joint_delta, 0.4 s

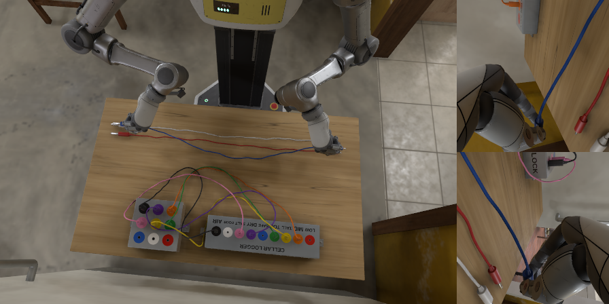R joints 6 49 -66 133 -32 -115 44, 369 -350 84, 0 -78 -63, 100 0 0, 2, tips 16 38 134, 18 63 136, 7 49 68, -12 47 60. L joints -9 27 -42 127 -47 -98 18, 383 335 80, 1 78 -63, -100 0 -1, 0, tips 17 -39 134, 18 -61 136, 7 -49 68, -12 -47 60. Torso joints 831. Base. Camera 748 27 1045, -31 -4 -95, -10 99 -1

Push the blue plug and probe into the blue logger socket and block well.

R502435706590634509423498t501514495i502485495m500500501r500499500 L578406585595612417424500t501486495i502513495m500501500r500501500 B500500500
